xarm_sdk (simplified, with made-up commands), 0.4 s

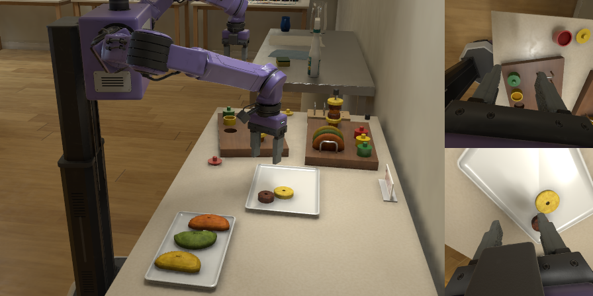R 484 -351 104, 1 0 -100, 75 -66 0, 60. L 426 276 217, 1 4 -100, 95 -30 0, 56. Base. Camera 339 -1600 649, 2 92 -39, 100 -2 1
right.set_servo_cartesian([484.0, -351.4, 104.2, 180.0, -0.4, 48.9])
right.set_gripper_position(543)
left.set_servo_cartesian([425.6, 276.0, 216.8, -179.9, -2.5, 72.6])
left.set_gripper_position(506)
base.move(0.0, 0.0, 0.0)

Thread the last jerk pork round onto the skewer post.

right.set_servo_cartesian([482.2, -423.4, 58.5, 179.9, 0.2, 27.5])
left.set_servo_cartesian([425.8, 276.1, 216.5, -179.9, -2.5, 72.6])
base.move(0.2, 0.0, 0.0)
